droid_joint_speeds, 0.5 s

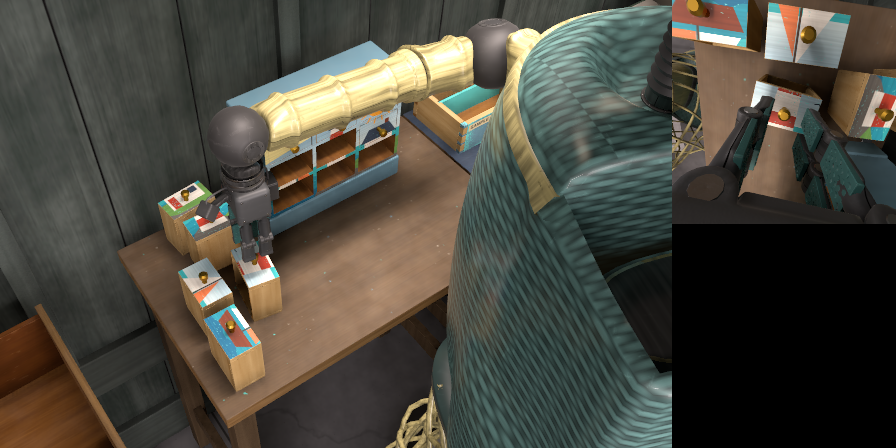R joints 69 -12 88 101 70 97 11, 383 379 968, 0 0 -100, 98 20 0, 33. Torso joints 788. Camera -401 429 1899, 64 -16 -75, -23 -97 0

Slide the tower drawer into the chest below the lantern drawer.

[-0.02, 0.00, -0.04, -0.03, -0.02, -0.04, -0.02, 0.71, 0.000]
